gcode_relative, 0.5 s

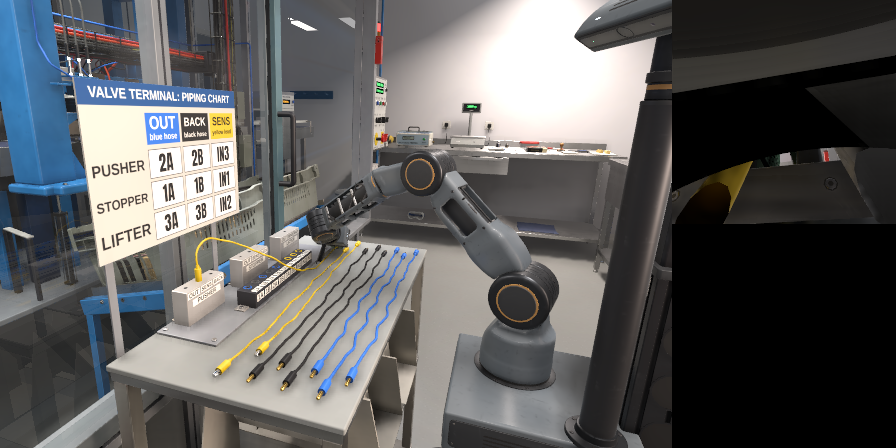R 569 -299 22, 7 -86 -51, 100 7 0, 12. Base. Camera 139 861 408, 34 -90 -26, -93 -36 1

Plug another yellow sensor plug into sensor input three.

G91 G1 X-3.4 Y3.0 Z36.9 A13.2 B1.2 C-1.6 S0.1
